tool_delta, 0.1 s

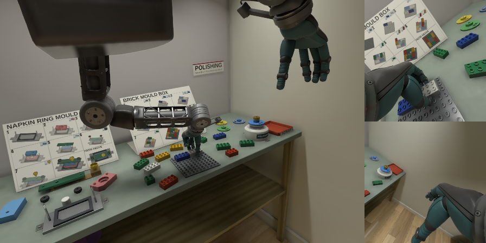R 261 76 453, 0 100 0, 87 0 50, 96, tips 15 -12 123, 21 106 124, 4 106 125, -13 107 122. L 16 405 778, 2 100 1, 45 0 -89, 25, tips 15 -24 124, 24 -64 125, 6 -65 124, -10 -43 56. Base. Camera 430, -3 32 95, 100 9 0

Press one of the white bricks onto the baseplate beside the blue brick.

R499499500500500500500 L494502515499498500485t503471491i498514496m500512496r500500500 B500500500
